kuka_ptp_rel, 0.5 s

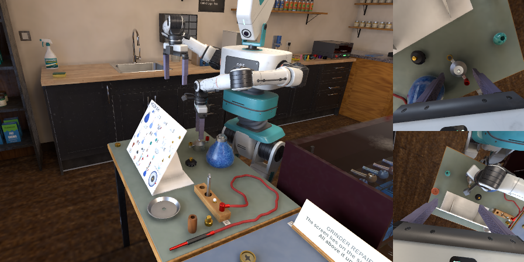R joints 129 45 -101 106 -59 99 -120, 392 -200 383, 0 0 -100, 0 100 0, 128. L joints 93 -10 -108 95 -89 71 -108, 296 -113 97, 0 0 -100, -55 -84 0, 88. Torso joints 380. Base. Camera 1171 797 687, -62 -66 -42, -74 67 3

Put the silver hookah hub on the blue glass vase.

R: PTP_REL {A1 -0.01, A2 -0.05, A3 0.00, A4 -0.04, A5 0.00, A6 0.00, A7 0.01}
L: PTP_REL {A1 -3.55, A2 -1.11, A3 -3.63, A4 -2.23, A5 -3.12, A6 -2.71, A7 0.47}
